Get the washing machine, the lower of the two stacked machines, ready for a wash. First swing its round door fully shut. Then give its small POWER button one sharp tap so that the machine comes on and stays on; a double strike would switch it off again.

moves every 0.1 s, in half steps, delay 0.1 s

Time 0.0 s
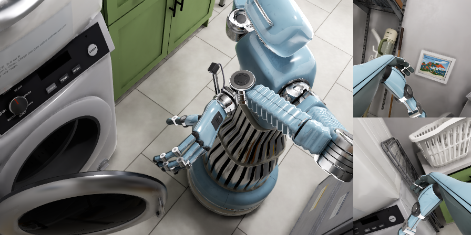C558 R506682486440547435436520574108t516523626i525655627m507655627r489656622l472656603e593674549 L513696355417555507521519596108t516477626i525345627m507345627r489344622l472344603e610669337

hold
Lt507496502i500496499m500499500
Lt536473500i501482492m500487499r500495499l500499499
Lt559442483i502468480m499463490r498480493l496495495
Lt552419456i503462469m498456482r495467484l491490489
Lt512415439i503471470m498457468r493464476l486483479
Lt483441453r494473475l487483477
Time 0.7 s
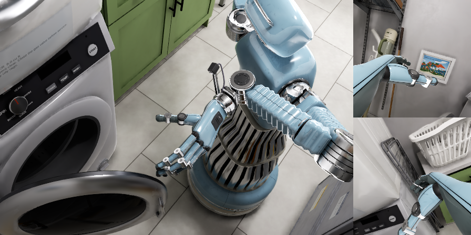C558 R506682486440547435436520574108t516523626i525655627m507655627r489656622l472656603e593674549 L513696355417555507521519596103t568436619i527318613m506317622r487329618l470343602e610669337

Lt478471477m500488485r497485482l492490484
Li500499497m500496494l496496492
Lt493496497i500499498l499498496
L501500498t494496498
L504504488501498498500i500500499
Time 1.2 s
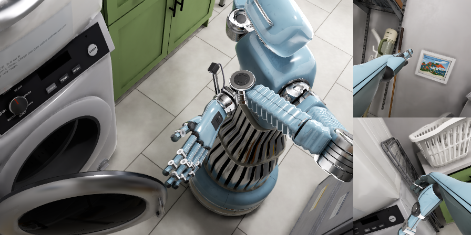C558 R506682486440547435436520574108t516523626i525655627m507655627r489656622l472656603e593674549 L513696355417555507521519596056t562362562i529296588m505282592r481294588l456325578e610669337

L509512470505496493500
L516522453508494489500e533508491
L521530439510492485500e544512487
L528540429516490484500e550522481
L532556423521490483500e556534476
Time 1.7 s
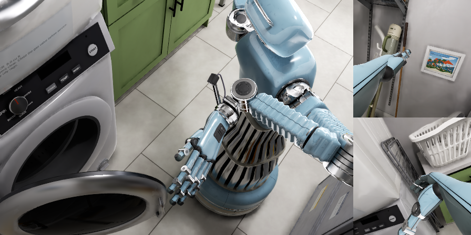C558 R506682486440547435436520574108t516523626i525655627m507655627r489656622l472656603e593674549 L516700348420560507518513597054t558360561i529296587m505282591r481294588l456324577e617672334

L536570425529494484500e559544475
L536584435536498484500e560558474
L532594451542504486500e551570472
L520602472545508488500e544578472
L509606494549512493500e531582477
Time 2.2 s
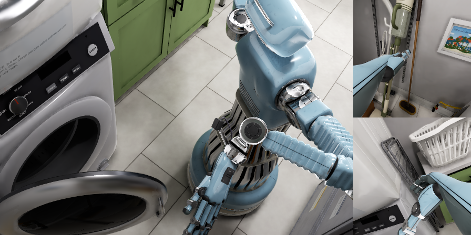C558 R506682486440547435436520574108t516523626i525655627m507655627r489656622l472656603e593674549 L526722328431568525515479597054t558360561i529296587m505282591r481294588l456324577e633686327

L495604521550518498500e518592478
L487600540549522500500e505592482
L475588556544524504500e494590484
L468576566540524506500e485582490
L468562570537524506500
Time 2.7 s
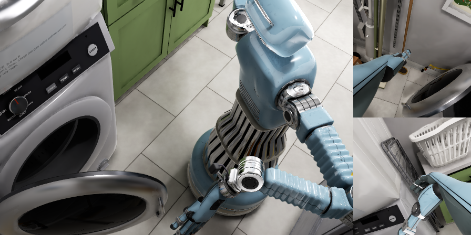C558 R506682486440547435436520574108t516523626i525655627m507655627r489656622l472656603e593674549 L524748337441547565531439573054t558360561i529296587m505282591r481294588l456324577e637711322

L472548568531522507500
L475536560524518507500e477548498
L481526548517512504500e481532499
L488516531510508502500e487524501
R502498501 L497506515506504502500e494510501
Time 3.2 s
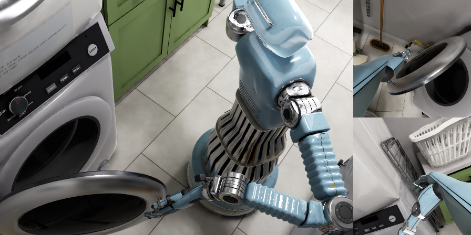C558 R506682486440547435436520574108t516523626i525655627m507655627r489656622l472656603e593674549 L516760356453522586547425546054t558360561i529296587m505282591r481294588l456324577e630727321

L499502504
hold
hold
L494520515496502492500
L485538531494504484500
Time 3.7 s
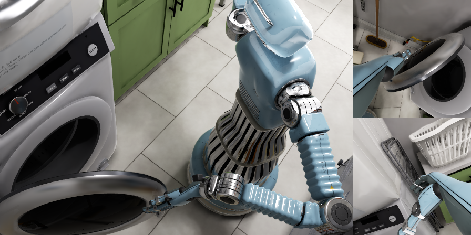C558 R506682486440547435436520574108t516523626i525655627m507655627r489656622l472656603e593674549 L516760358455520587549424543054t558360561i529296587m505282591r481294588l456324577e630729321

L475538549498504479500
L471530558502506477500
L470518560502504480500
R500500500 L472508561503500485500
L474500572506492492500
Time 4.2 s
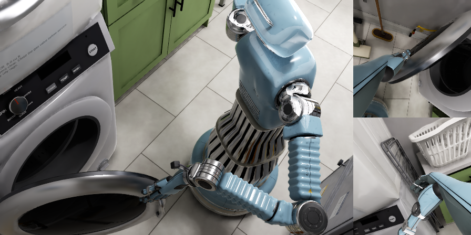C558 R506682486440547435436520574108t516523626i525655627m507655627r489656622l472656603e593674549 L510769371463528589536416542054t558360561i529296587m505282591r481294588l456324577e611736321

L472498588510486497500i500500501
L467496596513484499500m500501501
L462496596513482499500r499501501
L457496592513482499500m500501502
L454494590512482501500
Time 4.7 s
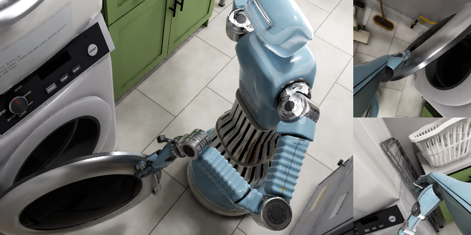C558 R506682486440547435436520574108t516523626i525655627m507655627r489656622l472656603e593674549 L501769391455524586528412539054t558360561i529295587m505282591r481294587l456324577e590745328

L450494589513482502500
L446496587513482502500
L444496583512480501500r501500500
L442496579510480502500
L444498573512482504500
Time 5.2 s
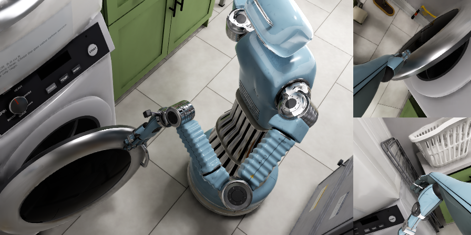C558 R506682486440547435436520574108t516523626i525655627m507655627r489656622l472656603e593674549 L485767418438514577520408533054t558360561i529296587m504282592r480294588l456324577e568752346

L445498564511484505500
L449498555508486503500
L455498547508488503500
L461498538508488503500
L465498532505490503500
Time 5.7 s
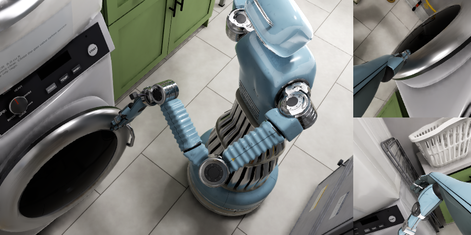C558 R506682486440547435436520574108t516523626i525655627m507655627r489656622l472656603e593674549 L471766433428507569518406528054t558360561i529296587m504282592r481294588l456324577e554753363

L469498527503492502500m500500499
L473498525504492501500
L471500524505492503500m500501503
L473500525507496505500m500501503
L470500525i500501501m500502505
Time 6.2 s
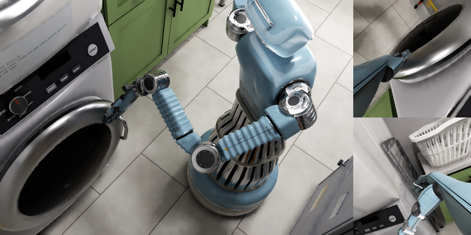C558 R506682486440547435436520574108t516523626i525655627m507655627r489656622l472656603e593674549 L461766441421504562516405527056t558360561i529295586m505280587r481293585l456324577e549751373

L470502525505502506500m500505509r499501503
L477502523i500502504
Li500503505m500506511r499503506
Li500503505
Li500503506m499506511
